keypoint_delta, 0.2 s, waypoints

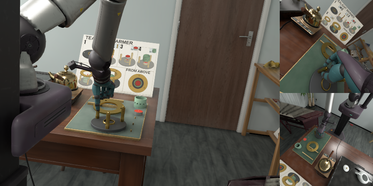R -114 413 1169, 1 100 2, 7 -2 100, 9, tips 14 29 125, 19 61 126, 6 45 70, -10 42 61, -22 40 55. Camera 1271, 3 28 96, 99 -11 0

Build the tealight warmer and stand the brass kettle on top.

R499500501502500507500500491t488506500i510494500m500500499r500500499l500500499
